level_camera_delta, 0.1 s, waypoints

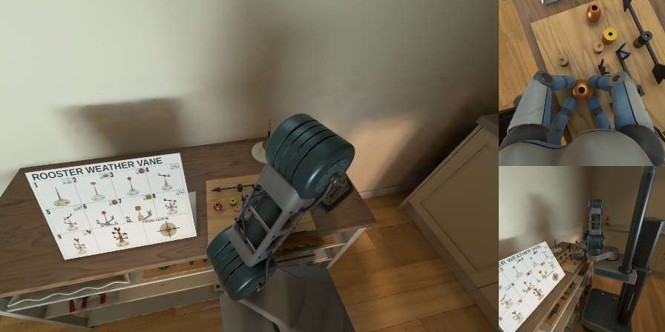R 45 684 361, -52 85 11, 73 37 57, 39, tips 0 -29 158, 29 0 158, 0 28 158, -29 0 158. Base. Head -13 48. Camera 724, 0 75 67, 100 0 0

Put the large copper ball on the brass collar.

R500500500499500499482t500511495i487500493m500485493r513500494 B500500500 E499500
